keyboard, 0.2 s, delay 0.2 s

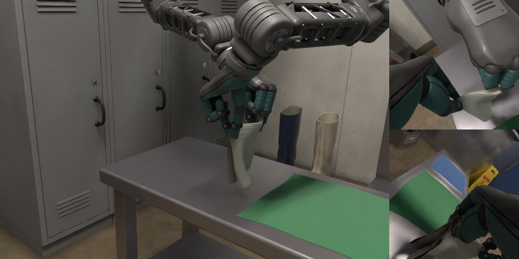R 135 238 786, -2 98 -21, 75 -12 -65, 0, tips 8 44 122, 22 49 125, 6 45 62, -11 43 56. L 71 233 728, 14 99 -1, 74 -11 -66, 0, tips 15 -34 125, 17 -48 125, 6 -45 63, -10 -43 56. Camera 831, 1 30 95, 100 -2 0

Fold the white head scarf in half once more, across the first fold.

R> a1 f3 s1 thumb -2 -13 6 index -2 13 5 middle 0 -2 7 ring 1 -1 5
